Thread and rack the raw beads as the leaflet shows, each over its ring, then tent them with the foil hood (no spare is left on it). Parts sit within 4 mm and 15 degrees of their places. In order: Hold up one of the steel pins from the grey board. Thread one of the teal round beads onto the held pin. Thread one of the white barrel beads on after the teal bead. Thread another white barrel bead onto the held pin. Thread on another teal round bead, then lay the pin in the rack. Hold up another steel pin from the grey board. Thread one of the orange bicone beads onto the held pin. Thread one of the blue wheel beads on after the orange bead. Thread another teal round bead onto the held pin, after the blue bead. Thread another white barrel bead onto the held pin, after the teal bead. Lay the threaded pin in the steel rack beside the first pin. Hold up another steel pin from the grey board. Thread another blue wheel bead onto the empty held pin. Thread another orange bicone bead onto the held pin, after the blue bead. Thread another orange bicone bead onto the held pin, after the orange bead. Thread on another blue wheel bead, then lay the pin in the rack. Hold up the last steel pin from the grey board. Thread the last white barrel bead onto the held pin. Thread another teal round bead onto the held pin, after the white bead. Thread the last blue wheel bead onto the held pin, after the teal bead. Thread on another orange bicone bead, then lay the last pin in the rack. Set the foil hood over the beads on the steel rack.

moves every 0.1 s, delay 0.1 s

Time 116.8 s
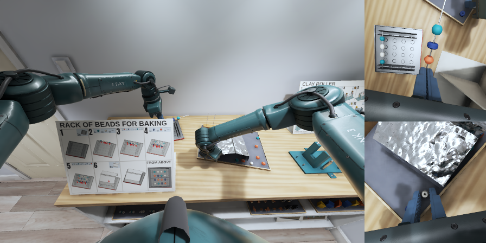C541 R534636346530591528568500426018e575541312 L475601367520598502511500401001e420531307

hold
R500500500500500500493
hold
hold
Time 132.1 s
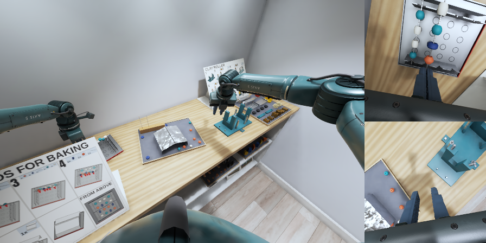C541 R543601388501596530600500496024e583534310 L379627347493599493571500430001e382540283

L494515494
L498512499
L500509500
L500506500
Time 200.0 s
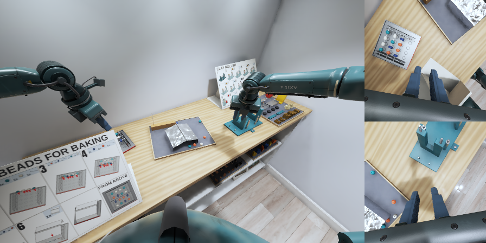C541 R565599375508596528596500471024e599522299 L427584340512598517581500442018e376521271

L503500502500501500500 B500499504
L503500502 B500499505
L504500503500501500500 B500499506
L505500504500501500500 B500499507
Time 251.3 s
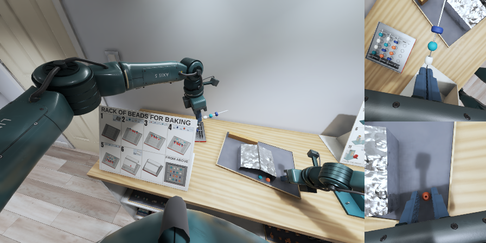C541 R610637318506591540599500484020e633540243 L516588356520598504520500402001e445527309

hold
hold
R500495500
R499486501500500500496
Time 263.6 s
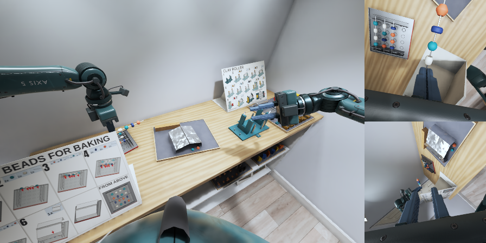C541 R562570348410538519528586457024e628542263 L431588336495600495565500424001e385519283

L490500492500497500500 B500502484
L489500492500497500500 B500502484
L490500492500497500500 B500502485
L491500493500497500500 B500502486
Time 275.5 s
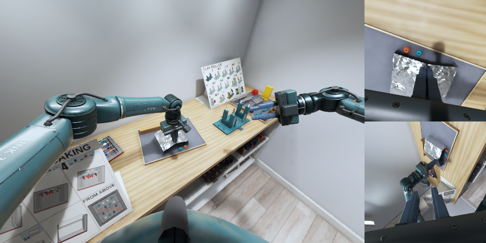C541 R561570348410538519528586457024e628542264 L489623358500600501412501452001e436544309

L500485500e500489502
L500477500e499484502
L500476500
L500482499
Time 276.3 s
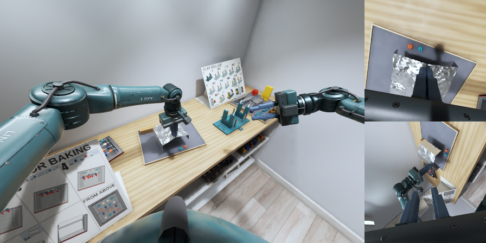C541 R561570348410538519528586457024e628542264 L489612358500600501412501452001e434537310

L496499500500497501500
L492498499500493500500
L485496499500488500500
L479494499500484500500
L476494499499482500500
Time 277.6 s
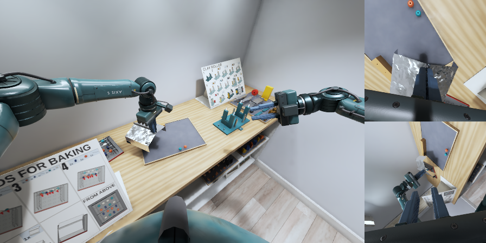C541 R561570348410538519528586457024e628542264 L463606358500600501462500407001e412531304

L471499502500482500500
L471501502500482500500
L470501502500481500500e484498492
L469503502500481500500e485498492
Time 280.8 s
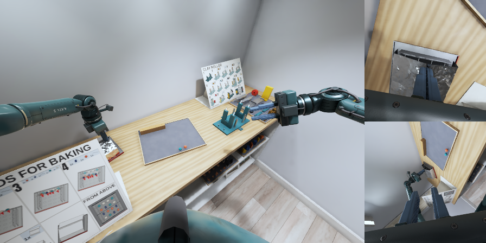C541 R561571348410538519528586457024e628542264 L401625361500600500573500432001e392542292

L500500500
hold
L500500500500500500539
hold
hold
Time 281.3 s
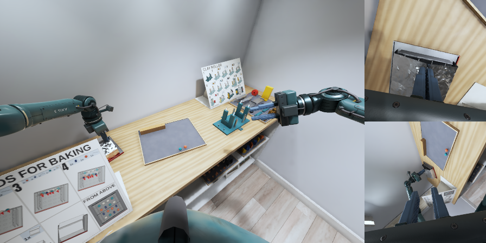C541 R561571348410538519528586457024e628542264 L401625361500600500573500432012e392542292

hold
hold
hold
hold
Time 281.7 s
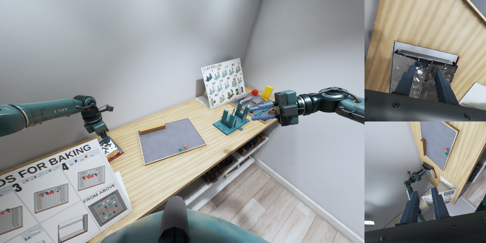C541 R561571348410538519528586457024e628542264 L401625361500600500573500432040e392542292

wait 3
L500499500
L500494500
L501485500e498488499
L506473501
L513465501
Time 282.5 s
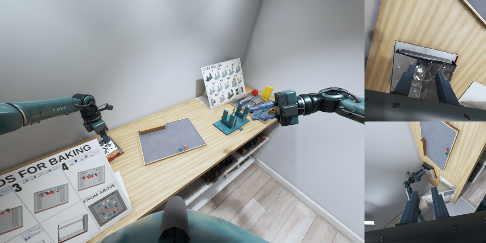C541 R561571348410538519528586457024e628542264 L402621361500600500573500432040e391537292

L522463501
L530466502
L535469503
L533472503
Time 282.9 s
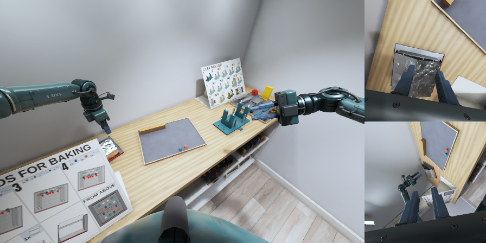C541 R561570348410538519528586457024e628542264 L412606362500600500573500432040e393530292

L525479502
L515486501
L508494501
L503498500
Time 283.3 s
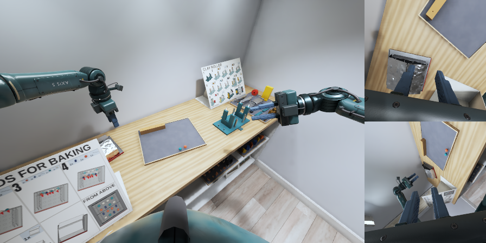C541 R561570348410538519528586457024e628542264 L421598363500600500573500432040e395527294

hold
L499500500
hold
hold
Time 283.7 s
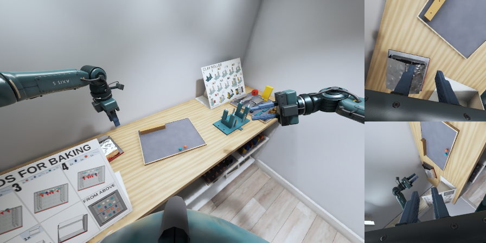C541 R561570348410538519528586457024e628542264 L421597363500600500573500432040e395527294

hold
hold
hold
hold
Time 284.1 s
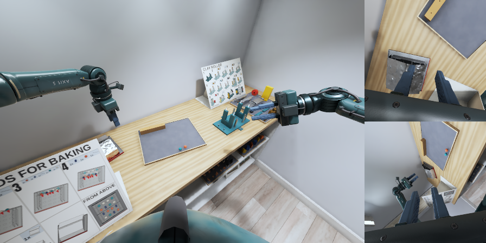C541 R561570348410538519528586457024e628542264 L421597363500600500573500432040e395527294

done
